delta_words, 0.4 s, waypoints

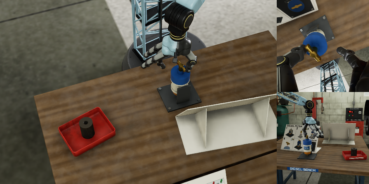R 108 1361 1180, -2 100 1, -98 -2 18, 77, tips 0 -53 176, 30 125 157, 0 48 178, -30 124 157. Camera 1571, -2 79 61, 100 3 0

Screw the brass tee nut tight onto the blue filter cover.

R left 11 up 1 near 8 cw 1 close 13t500507500i500500500m500501500r500500501
